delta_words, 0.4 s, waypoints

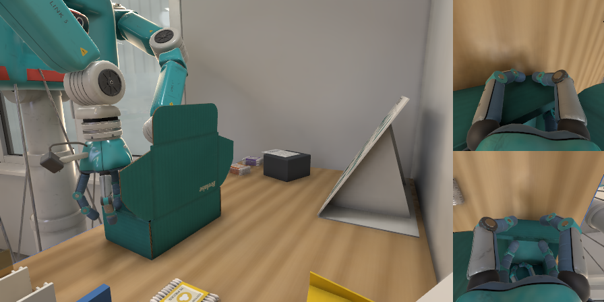R -199 191 444, 5 100 -1, -26 2 97, 53, tips 0 -32 123, 32 0 123, 0 34 123, -33 0 123. L -55 255 612, 48 86 -16, 86 -42 29, 18, tips 0 17 121, 16 0 121, 0 -14 121, -14 0 120. Base. Camera 1057, 0 20 98, 100 2 0

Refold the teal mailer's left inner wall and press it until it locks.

R down 6 near 2 tipnear 1 open 4t500500500i500500500m500503501r500500500 L right 2 down 4 near 1 tipnear 2 tipright 4 close 1t500500500i498500500m500500500r500500499
